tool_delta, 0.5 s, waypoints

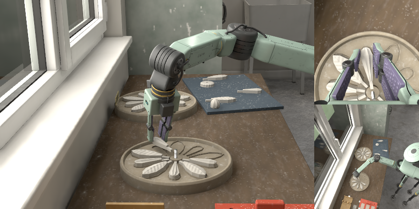R -16 514 1292, -13 93 33, 93 0 38, 25. Base. Camera 582, -1 31 95, 100 3 0

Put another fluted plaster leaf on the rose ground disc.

R493500517500500500490 B500500500
